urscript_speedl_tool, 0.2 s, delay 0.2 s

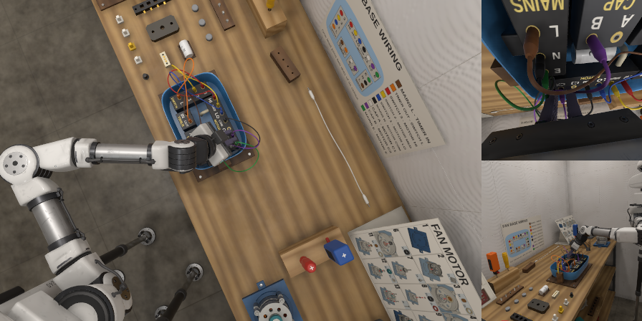R -29 1007 161, 49 81 33, -58 1 82, 16. Base. Camera 1943, 0 100 9, 100 0 0

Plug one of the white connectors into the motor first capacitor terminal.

speedl(in_tool([-0.065, -0.034, -0.143, 0.00, 0.00, 0.00]), a=5)
rq_move(218)
set_base([0.000, 0.000, 0.00])
